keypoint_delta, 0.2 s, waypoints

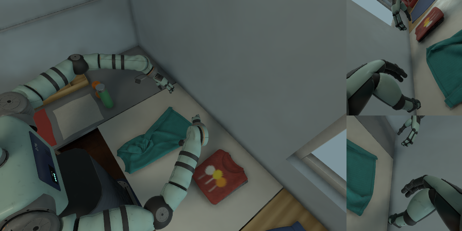R 99 773 450, 29 94 18, -10 -16 98, 52, tips 12 7 105, 18 72 105, 4 72 105. L -64 773 696, 20 97 12, -88 12 47, 52, tips 13 -7 105, 18 -71 105, 3 -72 105. Base. Camera 980, -2 83 56, 100 3 0

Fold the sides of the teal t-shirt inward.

R500500500500501495499500504t500500500i500500500m500500500 L499501500497500502505498498t500500500i500500500m500500500
